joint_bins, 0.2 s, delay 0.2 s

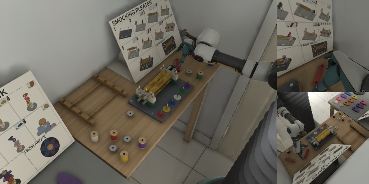R joints 18 7 72 -21 -57 78, 564 -348 57, 33 17 -93, 44 -90 0, 72, tips 15 -12 123, 16 106 124, 6 43 74, -10 41 66, -22 39 59. Torso joints 408. Base. Camera 283 607 789, 32 -62 -71, -87 -49 3

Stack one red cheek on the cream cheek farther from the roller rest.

129 127 117 124 137 133 190 128 128 128 128 128 128 128 128 128 128 128 128 128 128 128 128 128 128 128
